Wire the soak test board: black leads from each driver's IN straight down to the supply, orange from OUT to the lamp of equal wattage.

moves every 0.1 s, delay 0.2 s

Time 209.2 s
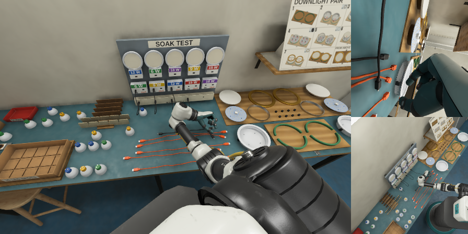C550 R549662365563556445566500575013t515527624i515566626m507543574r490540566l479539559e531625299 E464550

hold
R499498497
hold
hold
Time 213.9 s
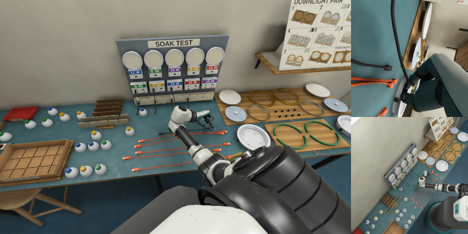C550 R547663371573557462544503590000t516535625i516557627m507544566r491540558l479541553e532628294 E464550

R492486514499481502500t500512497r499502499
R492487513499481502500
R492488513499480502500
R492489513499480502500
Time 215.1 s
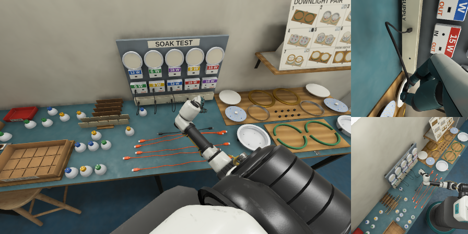C550 R538650391574563525461509592000t516536625i516558627m507545564r490542557l478542552e549627289 E464550

R492492513500480502500t502516495i503485495
R492493514500481502500t502517494i503483494
R491493514500481501500t503519493i503481493
R491494513500481501500t503520492i503479492
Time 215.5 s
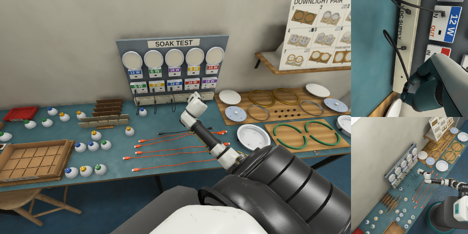C550 R534647398562564544437509577000t515537625i516558627m507545563r490543556l478542551e557624291 E464550

R491494513500481502500
R492494512500481502500t503519493
R492494512501480501500
R492494512502480501500
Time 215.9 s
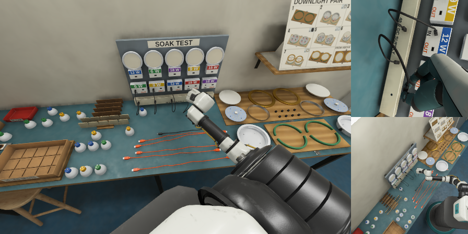C550 R529645405547565559418507556000t515537625i516558627m507545563r490543556l478542551e564619295 E464550

R492494512502481502500
R492494512502481503500
R492495512502481502500
R492495512504481502500
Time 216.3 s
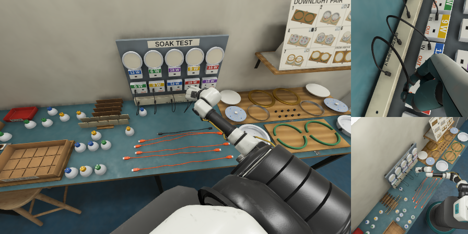C550 R525643411527565571405505531000t515537625i516558627m507545563r490543556l478542551e571613299 E464550

R492495512505482503500
R493495512505484503500
R494494512505486502500t502514495i502485495m500501500
R495495511504490502500t502512496i502486496
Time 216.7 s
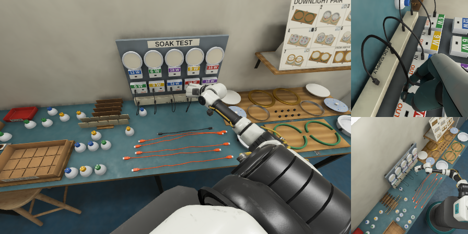C550 R521642417504561579400501505000t515537625i516558627m507545563r490543556l478542551e573606305 E464550

R496496511503494502500t502510497i502489497
R497497506501497501500t502511497
R498498501m500499501l501500501
Rr500500501
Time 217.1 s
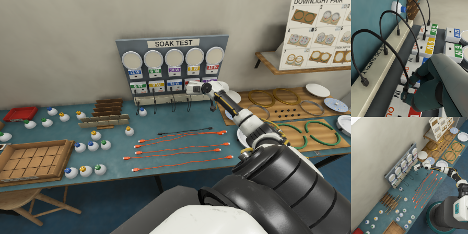C550 R519640422490556582401498490000t515537625i516558627m507545563r490543556l478542551e571603311 E464550

hold
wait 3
R498498498
hold
hold
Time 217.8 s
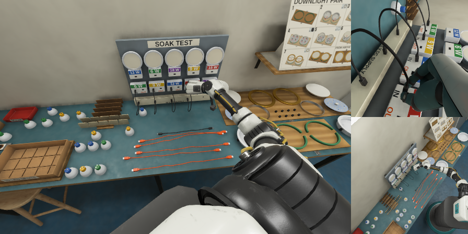C550 R519640423489556582401498489000t515536625i516558627m507544564r490543557l478542552e570603311 E464550

hold
R500499500504497500500t502512496i501488496
R500499502506495501500i501487496m500501499r500500499
R501499503507494501500t503513496l500500499
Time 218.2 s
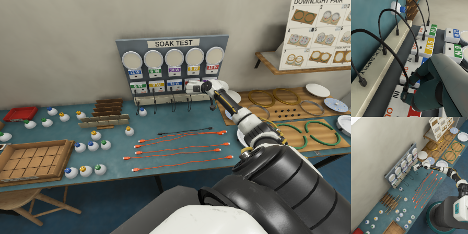C550 R519640423489556582401498488000t515536625i516558627m507544564r490543557l478542552e570603311 E464550

R501500503507494501500i502488496
R500499502
R498498503
R498498504500499500500
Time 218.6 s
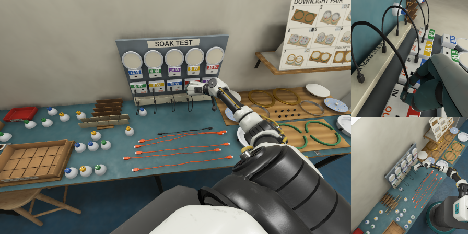C550 R519641425481547586402498480000t516536625i516558627m507545563r490543556l478542551e570602313 E464550

R499498506
hold
Rt501515495i502486495
Rt501516494i503483494
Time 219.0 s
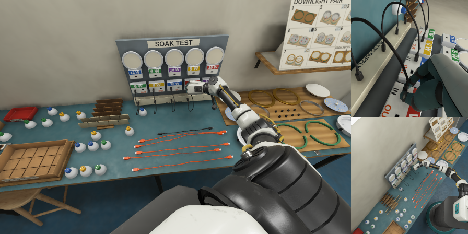C550 R519641427480547586402498479000t516537625i516558627m507545563r490543556l478542551e568602315 E464550

Rt501518493i503481493
R499498502t501523491i504476491
R500498503t503533484i507466484m500499501l500500501
R500498505t504535481i508463480
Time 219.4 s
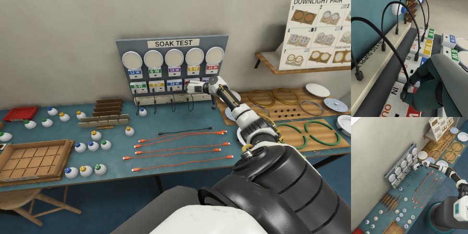C550 R519641427480547586402498478000t516537625i516558627m507545563r490543556l478542551e567602315 E464550

R500499506i506462479
R499499507t504534482m500500499l501500500
R499498507
hold
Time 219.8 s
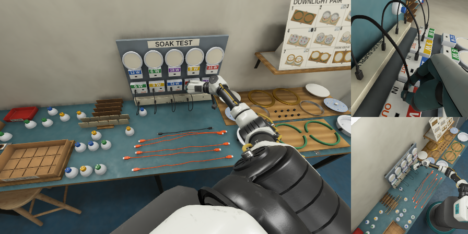C550 R519641428480547586402498478000t516539624i516559627m507544564r490543556l478542551e566602317 E464550

hold
hold
R500500504
hold
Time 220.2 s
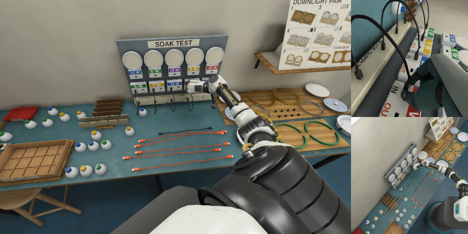C550 R519640429480547586402498478000t516539624i516559627m507545563r490543556l478542551e566602317 E464550

R499500506
R499499508
R499499510
R499499511
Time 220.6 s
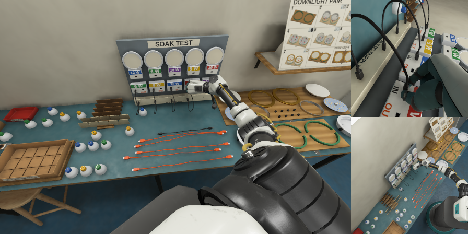C550 R519641429480547586402498478000t516539624i516559627m507545563r490543556l478542551e566602317 E464550

Rt503533483i507460478
hold
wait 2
R499499505t501517493i503478492
R499499503t499500500i500499500
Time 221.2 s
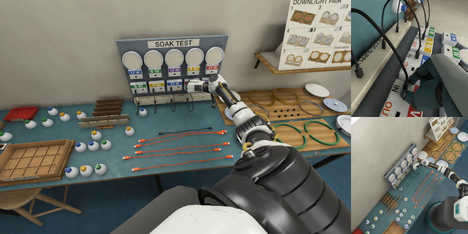C550 R519641430480547586402498478000t517540624i516559627m507545563r490543556l478542551e564602319 E464550

R499499501500500500500t500498500i500502500
R499498500t500496500i500504500
Rt499489500i499508498m500500502r500499502l500499501
R498498498499501500500t498487501i499507498m500499507r500500504l500498504
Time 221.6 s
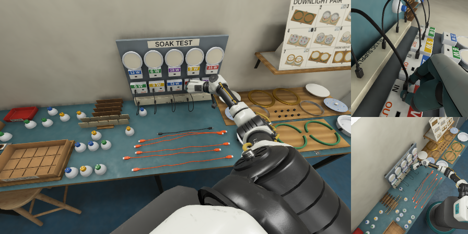C550 R519641429479547586403498478000t517538624i516562628m507545563r490543556l478542551e564602317 E464550

R498499494497504498500t497486501i499503498m500499505r500499504l500499503
R498500491495506497500t497488501i500499499m499500506r500497504l501499505
R497500489494507497500t498497501i500497500m499500505r500498504l501499504
R497499489495507498500t500503500m500500505r500499505l501499504
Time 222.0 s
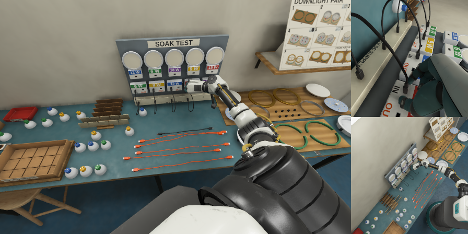C550 R519641428483550585402499481015t516526624i515568625m507544568r490542560l478540554e566602316 E464550

R498498492497504499500t500505500m500500502l500500502
Rm500500502
R499498499t500502500r500500501l500500501
hold
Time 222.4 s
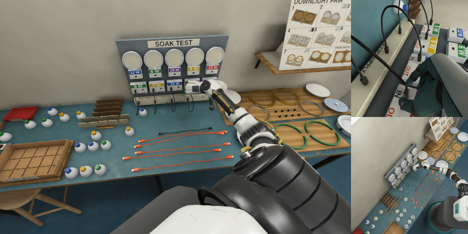C550 R518642424491556583401500489013t515527624i515566626m506543573r490540565l479539559e567605312 E464550

Rt500505500i500495500
hold
Rt500504500i500494500
Rt500504500i500494500
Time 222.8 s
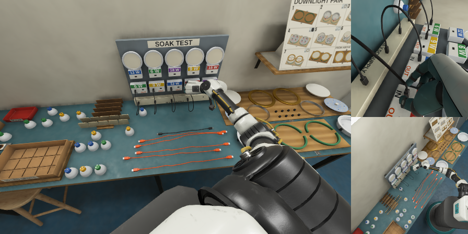C550 R518642425490556582401500489008t515530624i515563626m506543574r490540566l479539560e567605312 E464550

Rt500504500i501494500
Rt500504500i501494500
Rt500506498i501493497
Rt502517493i503482492m500500497r500500498l500500498
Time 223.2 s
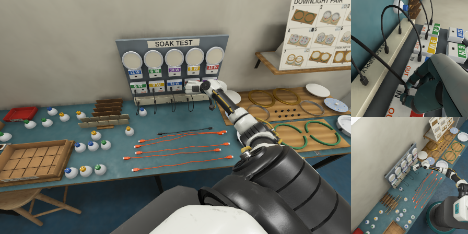C550 R518642425490556582401500489002t515534625i516558626m506543574r490540566l479539560e567605312 E464550

Rt503528488i505473486r500500497l501500497
Rt504530486i506472485m500500497r500500497
Rt504530486i506472485m500500497r500500497l501501497
R500496498m500500497r500500497
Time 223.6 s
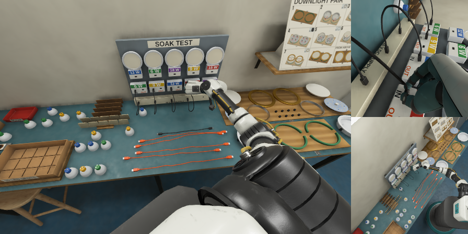C550 R518642425490556582401500489000t515535624i516556625m506543572r490540564l479539558e567605312 E464550

R500495498t504529487m500500497r500500497l500500498
R499496500m500500497r500500497l500500498
R499497502
R499497504m500500497r500501497l500501498
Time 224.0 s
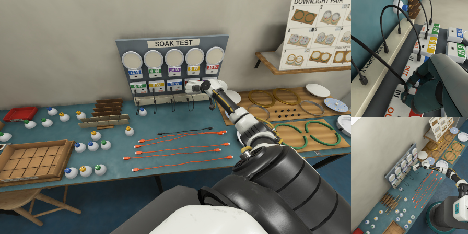C550 R518641424490556582401500489000t515535624i516556625m506544568r490540560l479540555e568604312 E464550

R500497506
R500497507m500500497l500501498
R500497508
R499497510m500501498r499501499l500501499
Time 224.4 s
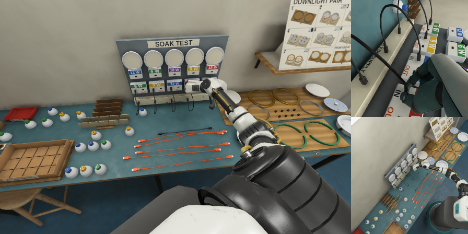C550 R518641426490556582401500488000t516535624i516556625m506544565r490541557l478541552e566604314 E464550

R499498511
hold
Rr500502499
R500497502
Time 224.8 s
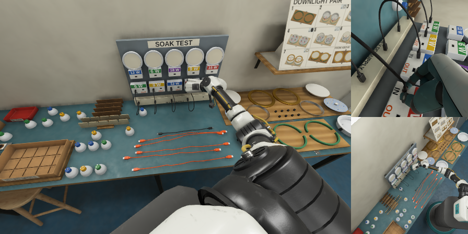C550 R518641428490556582401500488000t516535624i516556625m506545563r490542556l478542551e564604315 E464550

hold
Rt501523491i504478490
R500498502t500508498i501492498
R500498501t500499500i500501500r500499500
R499498500t500497500i499503500
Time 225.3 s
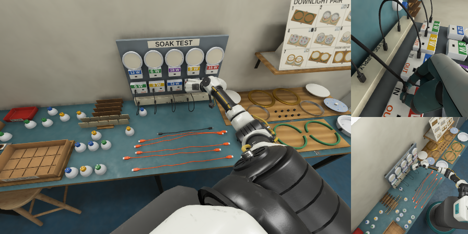C550 R518641428490556582401500488000t516535624i517556625m506545563r490543556l478542551e564604315 E464550

R499498500500500500500t500495499i499504499
Rt499493500i499507500m500499505r500500503l501498502
R499498498t499496500i499507500m500499504r500499503l501497503
R499498495i499504500m500499507r500498507l500498505
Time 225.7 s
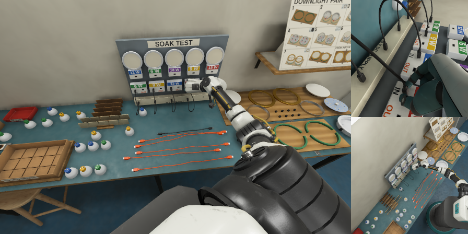C550 R518641428490556582401499488006t516531624i516560625m506545563r490542556l478542551e564604315 E464550

R500498494501501499500i500501500m500500504r500500504l500499504
R500498495m500501504r500500503
Rm500500502r500500502l501500502
Rm500500502r500500502
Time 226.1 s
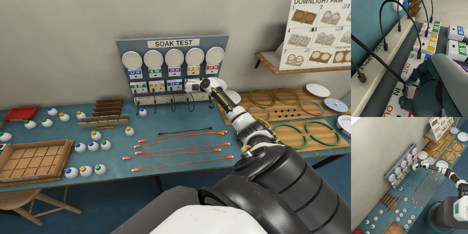C550 R518641426491556583401500489012t515528624i515565625m507544570r490541562l478539556e565605314 E464550

Rm500500502r500500502l501500502
Rm500500502r500500502
hold
Rr500499501l500500501
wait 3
R500498498m500500501
R500499496
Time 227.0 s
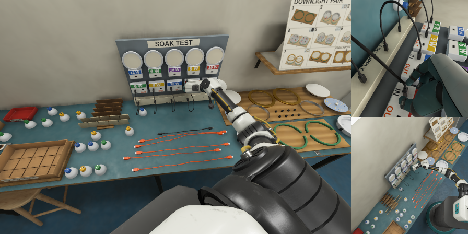C550 R518641426491555583401500489011t515528624i515565625m507544573r490540566l479539560e565605313 E464550

R500499495500500499500
R500499495
R500499495
hold
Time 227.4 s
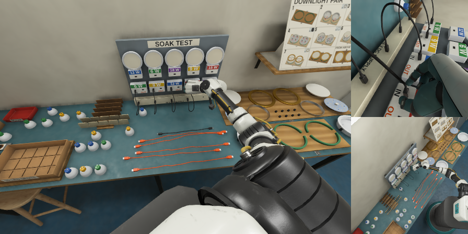C550 R518641425492556583401501489011t515528624i515565625m507543574r490540566l479539560e566605313 E464550

hold
hold
Rt499504500i500495500
hold
Ri501495500
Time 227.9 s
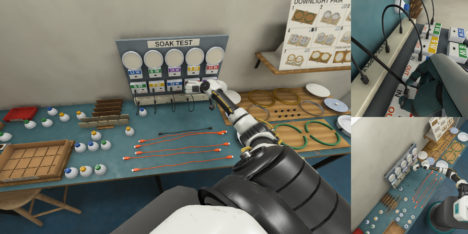C550 R518642425492556583401501489011t515528624i515565625m507543574r490540566l479539560e567605312 E464550

Rt500503500i500495500
Rt500503500i500495500
Rt500503500i500495500
Rt500501501i500499500
